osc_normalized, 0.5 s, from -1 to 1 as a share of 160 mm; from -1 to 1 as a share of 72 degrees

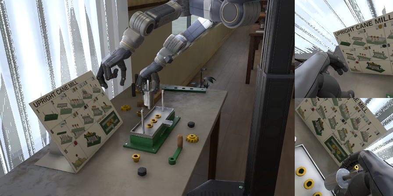R 427 54 184, 0 -1 -100, 99 17 -1, 38, tips 15 20 124, 24 73 125, 6 74 125, -10 43 56, -22 42 51. L 519 285 301, 0 0 -100, -91 -42 0, 45, tips 15 -17 125, 24 -76 126, 6 -76 125, -10 -41 66, -21 -39 59. Base. Camera 241 1200 622, 15 -91 -37, -99 -15 -3

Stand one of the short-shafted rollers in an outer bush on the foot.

[-0.061, 0.440, -0.123, 0.000, 0.000, 0.000, 0.51, 0.000, 0.000, 0.000, 0.000, 0.000, 0.000, 0.000, 0.000, 0.000, 0.000, 0.000, 0.000, 0.000, 0.000, 0.000, 0.002, 0.004, 0.001, -0.001, 0.001, -0.007, 0.07, 0.000, 0.000, 0.000, 0.000, 0.000, 0.000, 0.000, 0.000, 0.000, 0.000, 0.000, 0.000, 0.000, 0.000, 0.000, 0.000, 0.000, 0.000]
